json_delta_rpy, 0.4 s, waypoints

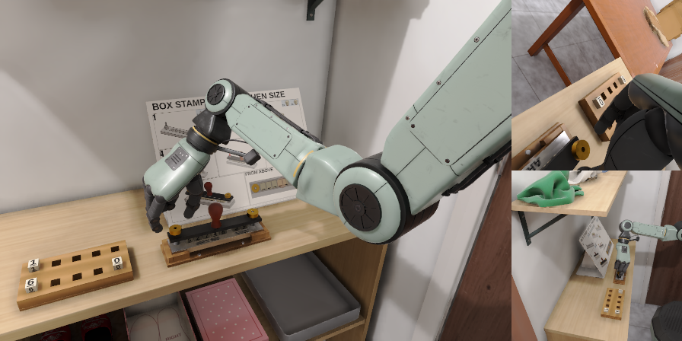R 479 411 88, 24 12 -96, -61 79 -5, 31, tips 19 22 148, 19 91 150, 8 52 89, -13 48 79. Camera -139 291 508, 89 -6 -45, -6 -100 3

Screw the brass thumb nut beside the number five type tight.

{"arm": {"position": {"x": -0.8, "y": 0.6, "z": -0.3}, "rotation": {"roll": -7.4, "pitch": 12.1, "yaw": 11.5}, "grip": 0.26, "thumb": {"thumb_x": -0.1, "thumb_y": 0.1, "thumb_z": 0.0}, "index": {"index_x": 0.7, "index_y": -0.3, "index_z": -0.8}, "middle": {"middle_x": 0.0, "middle_y": 0.1, "middle_z": -0.5}, "ring": {"ring_x": 0.0, "ring_y": 0.6, "ring_z": -0.3}}}
